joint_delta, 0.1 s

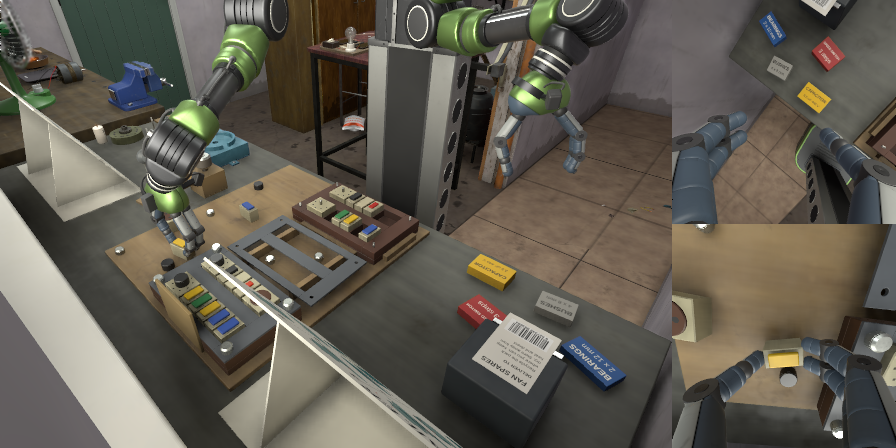R joints -14 28 42 -40 -81 -69, 589 -166 43, 0 0 -100, -5 100 0, 39, tips 0 -29 145, 12 27 147, -12 27 146. L joints 65 -28 134 33 -114 53, 232 396 216, 17 27 -95, 38 -90 -19, 80, tips 0 49 146, 12 -48 147, -12 -48 147. Torso joints 841. Base. Camera 941 479 558, -66 -48 -59, -57 82 -3

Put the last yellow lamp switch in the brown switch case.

R500482554503472477485t500511497i500491498m500492498 L501500500500499499499t500499500i500501500m500501500 B500500500
